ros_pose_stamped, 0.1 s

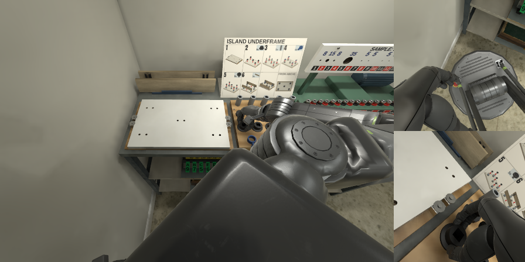R 179 -518 869, 1 0 -100, 90 -44 1, 33, tips 15 21 124, 24 70 125, 6 70 125, -10 40 66, -22 39 60. L 100 145 789, -61 -35 -71, -75 -2 66, 96, tips 15 12 123, 21 -106 124, 4 -106 125, -13 -107 122, -28 -104 102. Base. Head -46 54. Camera 44 -55 1418, 40 -42 -81, -72 -69 1
right_pose: {position: {x: 0.1793, y: -0.5181, z: 0.8693}, orientation: {x: 0.849, y: 0.529, z: 0.002, w: 0.002}}
right_gripper: {position: 0.0334}
right_thumb: {thumb_x: 0.0152, thumb_y: 0.0213, thumb_z: 0.1244}
right_index: {index_x: 0.0237, index_y: 0.0695, index_z: 0.1255}
right_middle: {middle_x: 0.0059, middle_y: 0.0700, middle_z: 0.1251}
right_ring: {ring_x: -0.0101, ring_y: 0.0401, ring_z: 0.0663}
right_little: {little_x: -0.0216, little_y: 0.0392, little_z: 0.0597}
left_pose: {position: {x: 0.1005, y: 0.1449, z: 0.7893}, orientation: {x: 0.704, y: -0.600, z: -0.126, w: 0.359}}
left_gripper: {position: 0.0960}
left_thumb: {thumb_x: 0.0150, thumb_y: 0.0120, thumb_z: 0.1231}
left_index: {index_x: 0.0211, index_y: -0.1057, index_z: 0.1242}
left_middle: {middle_x: 0.0040, middle_y: -0.1062, middle_z: 0.1253}
left_ring: {ring_x: -0.0125, ring_y: -0.1069, ring_z: 0.1215}
left_little: {little_x: -0.0281, little_y: -0.1044, little_z: 0.1022}
base: {forward: 0.0000, left: 0.0000, turn_left: 0.000}
head: {pan: -0.803, tilt: 0.942}

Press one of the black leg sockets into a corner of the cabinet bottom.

right_pose: {position: {x: 0.1794, y: -0.5182, z: 0.8764}, orientation: {x: 0.849, y: 0.529, z: 0.002, w: 0.002}}
right_gripper: {position: 0.0317}
right_thumb: {thumb_x: 0.0153, thumb_y: 0.0236, thumb_z: 0.1239}
right_index: {index_x: 0.0237, index_y: 0.0687, index_z: 0.1250}
right_middle: {middle_x: 0.0059, middle_y: 0.0663, middle_z: 0.1250}
right_ring: {ring_x: -0.0097, ring_y: 0.0401, ring_z: 0.0662}
right_little: {little_x: -0.0214, little_y: 0.0393, little_z: 0.0596}
left_pose: {position: {x: 0.1004, y: 0.1447, z: 0.7893}, orientation: {x: 0.704, y: -0.599, z: -0.126, w: 0.359}}
base: {forward: -0.0002, left: -0.0001, turn_left: 0.000}
head: {pan: -0.801, tilt: 0.939}
